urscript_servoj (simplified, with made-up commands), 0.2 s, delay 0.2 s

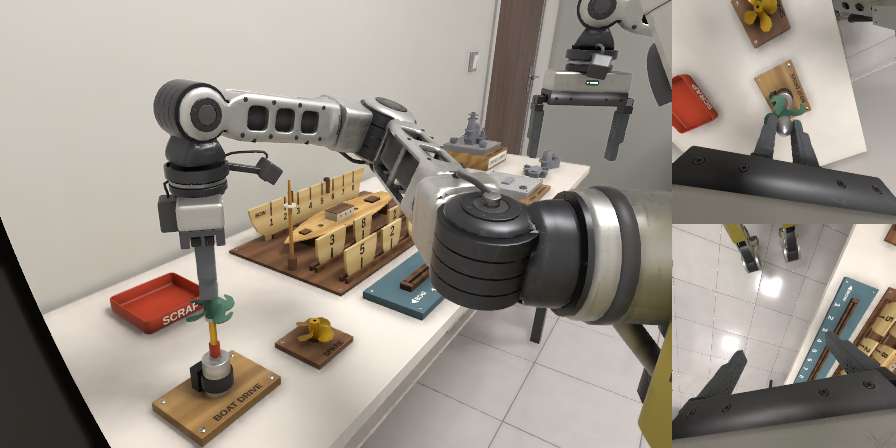R joints 126 8 -95 77 125 -98 70, 403 17 1094, 0 0 -100, 0 100 0, 110. L joints 100 16 70 119 73 100 152, 128 524 976, 0 0 -100, -94 -35 0, 20. Torso joints 321. Base. Camera -372 328 1265, 92 7 -38, 9 -100 1
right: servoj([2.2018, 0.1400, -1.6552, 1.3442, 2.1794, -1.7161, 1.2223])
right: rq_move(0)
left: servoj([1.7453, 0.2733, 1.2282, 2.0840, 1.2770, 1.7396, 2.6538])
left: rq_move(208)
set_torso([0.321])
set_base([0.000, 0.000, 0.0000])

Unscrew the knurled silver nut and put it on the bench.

left: servoj([1.7204, 0.2837, 1.2116, 2.0828, 1.2892, 1.7716, 2.8828])
left: rq_move(233)
set_base([0.000, 0.000, 0.0003])
